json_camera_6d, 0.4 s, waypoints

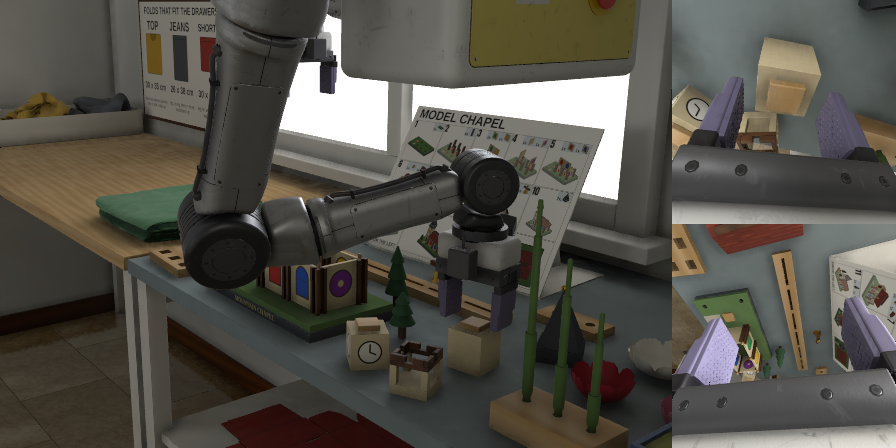R -58 -255 1543, -1 97 26, 79 -15 59, 94. L 181 114 1064, -1 97 26, 75 18 -64, 66. Base. Camera 459, 1 -97 -26
{"right": {"position": [-0.058, -0.255, 1.543], "rotation": [-0.609, -0.207, 0.765, 0.793, -0.153, 0.590], "gripper": 0.094}, "left": {"position": [0.181, 0.114, 1.064], "rotation": [0.666, -0.185, 0.723, 0.746, 0.178, -0.642], "gripper": 0.066}, "base": [0.000, 0.000, 0.000]}

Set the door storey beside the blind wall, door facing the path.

{"right": {"position": [-0.059, -0.256, 1.543], "rotation": [-0.609, -0.207, 0.765, 0.793, -0.153, 0.590], "gripper": 0.094}, "left": {"position": [0.181, 0.148, 1.073], "rotation": [0.667, -0.186, 0.721, 0.745, 0.179, -0.643], "gripper": 0.066}, "base": [0.000, 0.000, 0.000]}
